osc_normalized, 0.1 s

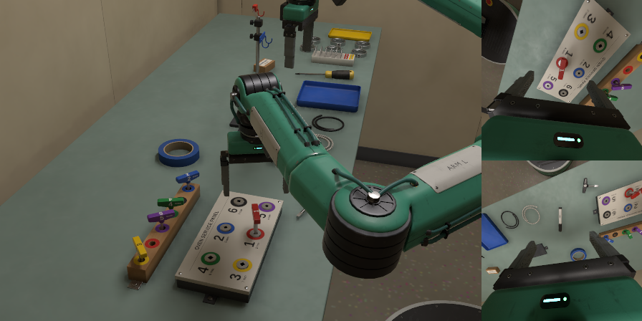R 578 25 326, 0 0 -100, 0 100 0, 110. L 545 337 153, -1 0 -100, 87 49 -1, 110. Camera 207 1140 760, 36 -77 -53, -91 -42 0

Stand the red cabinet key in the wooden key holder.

[0.000, 0.000, 0.000, 0.000, 0.000, 0.000, -1.00, -0.003, 0.001, -0.044, -0.010, 0.001, -0.001, -0.27]
